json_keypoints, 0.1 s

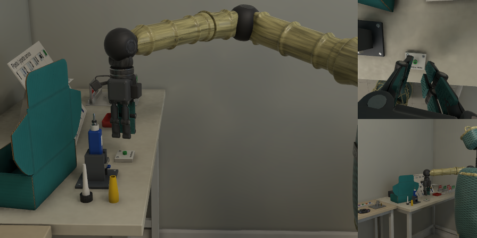R 766 -181 84, 0 -1 -100, -6 -100 1, 29. Camera 436 925 485, 15 -94 -31, -99 -16 1
{"arm": {"points": [765.4, -180.3, 204.0, 767.1, -156.8, 83.8, 764.0, -205.7, 84.2]}}

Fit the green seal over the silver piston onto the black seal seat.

{"arm": {"points": [763.5, -176.2, 185.3, 764.9, -151.9, 65.2, 761.8, -200.9, 65.3]}}
